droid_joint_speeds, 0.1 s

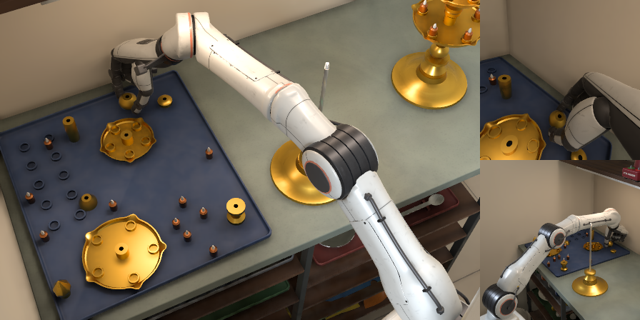R joints -2 49 50 10 52 -25, 893 132 28, -1 29 -96, 99 12 3, 20, tips 21 38 176, 22 95 178, 9 62 91, -14 59 81, -31 59 73. Torso joints 283. Base. Camera -40 506 1182, 46 -34 -82, -60 -80 -1

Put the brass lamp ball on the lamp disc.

[0.00, -0.02, 0.03, 0.00, -0.01, 0.00, 0.97, 0.000, 0.000, 0.000, 0.000, 0.000, 0.000, 0.000, 0.014, -0.007, 0.000, 0.006, -0.013, 0.000, 0.000, 0.000, 0.000, 0.000, 0.000, 0.00]
